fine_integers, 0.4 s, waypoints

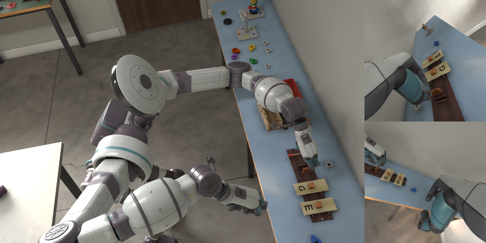R 596 -355 289, 0 0 -100, 100 0 0, 16, tips 24 31 133, 26 82 135, 8 54 93. L 828 -7 80, 19 -3 -98, -43 89 -11, 12, tips 22 -35 153, 23 -80 154, 9 -54 92. Base. Camera 676 -953 1510, -23 61 -76, 97 17 -16
59572,-35489,28947,22213,22209,0,1633,2410,3132,13304,2568,8238,13533,842,5373,9270,82799,-690,8011,-6765,28821,-1106,1179,2168,-3489,15282,2339,-8020,15422,854,-5395,9230,0,0,0

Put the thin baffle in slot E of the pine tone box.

59581,-35496,28932,22220,22213,10,1540,2417,3289,13295,2558,8339,13577,839,5350,9294,82841,-613,7405,-6836,28781,-1092,1212,2162,-3720,15318,2321,-8047,15452,840,-5455,9317,12,-1,0
